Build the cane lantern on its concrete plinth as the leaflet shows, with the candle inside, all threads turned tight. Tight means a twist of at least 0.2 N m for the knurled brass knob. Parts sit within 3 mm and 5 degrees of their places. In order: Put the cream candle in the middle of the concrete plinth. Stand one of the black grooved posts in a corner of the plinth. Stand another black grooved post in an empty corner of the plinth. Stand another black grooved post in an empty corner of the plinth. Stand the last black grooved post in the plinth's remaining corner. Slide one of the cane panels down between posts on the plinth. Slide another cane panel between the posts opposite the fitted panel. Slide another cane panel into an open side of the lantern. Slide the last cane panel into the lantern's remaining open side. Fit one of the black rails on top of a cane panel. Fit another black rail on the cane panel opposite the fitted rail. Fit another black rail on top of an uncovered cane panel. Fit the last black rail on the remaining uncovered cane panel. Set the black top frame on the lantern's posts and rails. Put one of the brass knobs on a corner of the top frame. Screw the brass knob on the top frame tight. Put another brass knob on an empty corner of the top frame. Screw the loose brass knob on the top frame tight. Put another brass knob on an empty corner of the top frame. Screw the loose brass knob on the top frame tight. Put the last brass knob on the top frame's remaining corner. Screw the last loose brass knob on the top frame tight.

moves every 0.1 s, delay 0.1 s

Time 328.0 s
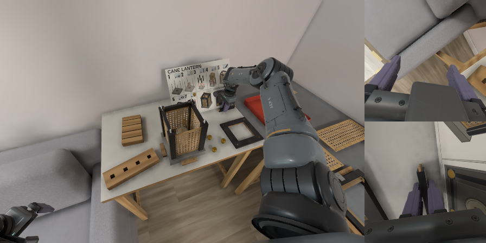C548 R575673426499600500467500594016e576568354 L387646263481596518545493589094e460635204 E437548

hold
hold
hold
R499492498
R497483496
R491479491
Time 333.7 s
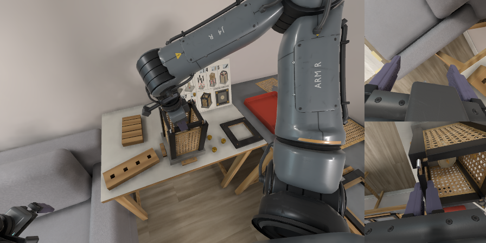C548 R506614339527596510466500594011e555513328 L387646263481596518545493589094e460635204 E437548

R500506500e499505505
R500505500e499505505
R500505500e499505505
R500506500e499505505
R500506500e498505504
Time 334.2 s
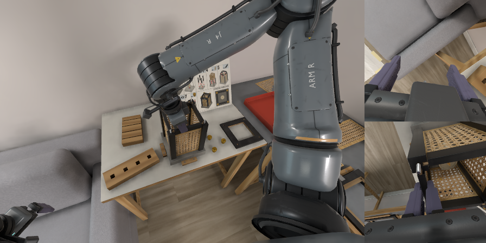C548 R506617339527596510466500594011e554516331 L387646263481596518545493589094e460635204 E437548

R500505500e499505504
R500504500e499504504
R500500500500500500500
hold
hold
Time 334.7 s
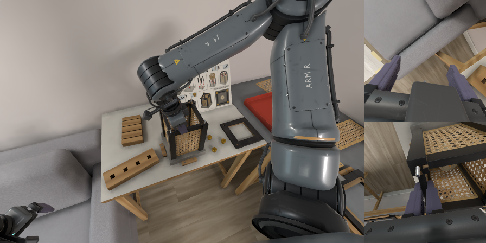C548 R506618339527596510466500594011e553517333 L387646263481596518545493589094e460635203 E437548

hold
hold
hold
R500500500500500500515
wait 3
R500500500500500500532
